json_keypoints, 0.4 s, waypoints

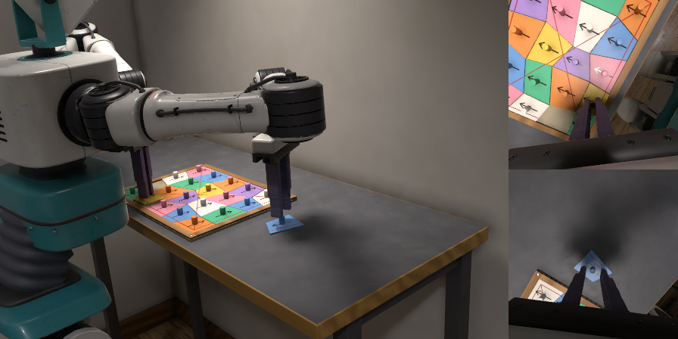R 372 -298 42, 0 0 -100, -95 -31 0, 32. L 278 51 34, 0 0 -100, -89 -46 0, 11. Base. Camera -442 -1071 515, 66 68 -33, 70 -71 -8
{"right": {"points": [372.4, -298.2, 161.5, 396.5, -290.2, 41.5, 347.5, -306.1, 41.6]}, "left": {"points": [278.0, 51.1, 153.8, 264.2, 44.1, 33.8, 292.1, 58.4, 33.8]}, "base": [0.0, 0.0, 0.000]}

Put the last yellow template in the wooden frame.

{"right": {"points": [372.4, -298.0, 159.8, 396.8, -290.2, 39.8, 347.8, -306.2, 39.9]}, "left": {"points": [277.8, 51.4, 153.7, 269.0, 46.9, 33.6, 287.1, 56.1, 33.7]}, "base": [0.1, -0.1, 0.000]}
